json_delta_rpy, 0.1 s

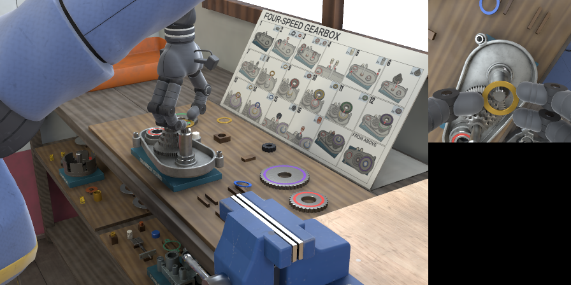R 558 -145 139, 0 0 -100, -100 -6 0, 32, tips 0 -28 158, 15 26 160, -15 26 159. Base. Camera -298 -922 597, 71 58 -40, 62 -78 -2

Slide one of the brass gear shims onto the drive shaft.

{"arm": {"position": {"x": 0.6, "y": -1.0, "z": -7.0}, "grip": 0.11}}
